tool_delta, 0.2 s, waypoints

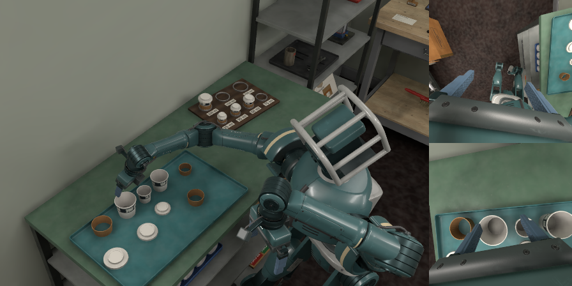R -289 1304 1188, -31 93 21, 55 0 84, 83. L 150 994 698, 0 100 0, -44 0 90, 110. Base. Camera 1422, 2 67 74, 100 -2 0

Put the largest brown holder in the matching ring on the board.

R501445500503504495500 L500500500500500500500 B500500500
